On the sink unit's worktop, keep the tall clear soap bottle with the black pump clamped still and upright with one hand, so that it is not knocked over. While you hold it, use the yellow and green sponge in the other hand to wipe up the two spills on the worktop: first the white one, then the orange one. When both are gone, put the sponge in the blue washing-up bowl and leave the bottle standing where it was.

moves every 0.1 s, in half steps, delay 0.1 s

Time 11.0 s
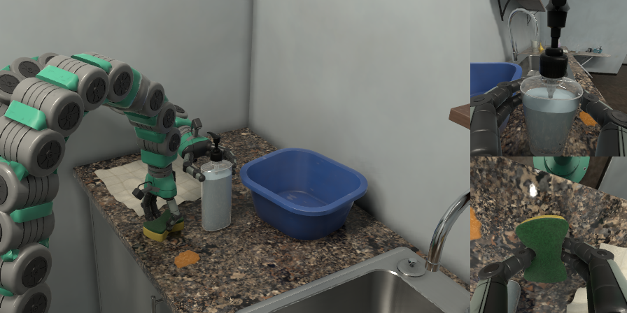C528 R460723577500600500423500564025t500477645i512520646m488519646e439610534 L495689582556518419417501444073t500549646i512458646m488458646e399648632

R467500537
R455498524
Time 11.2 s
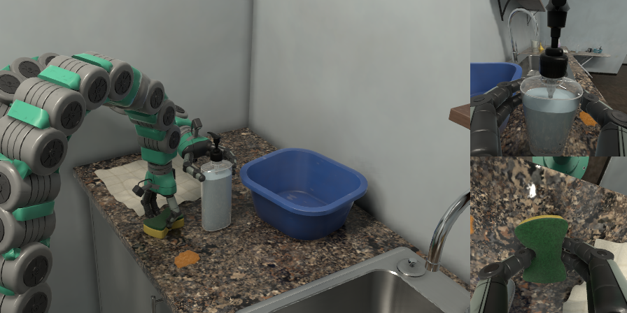C528 R457723580500600500423500564025t500477645i512520646m488519646e437610537 L495689582556518419417501444073t500549646i512458646m488458646e399648632

R468482509
R490464499
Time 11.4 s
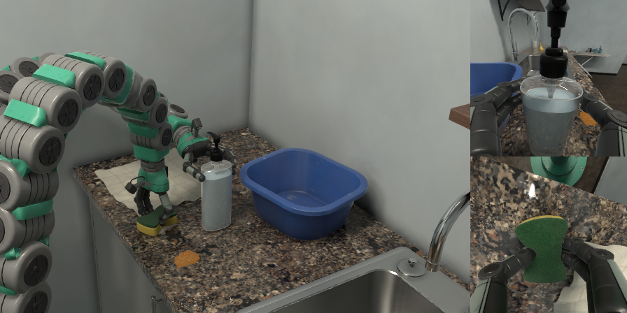C528 R454721580501600500423500564026t500477645i512520646m488519646e433609538 L495689582556518419417501444073t500549646i512458646m488458646e399648632

R510456482
R522460463
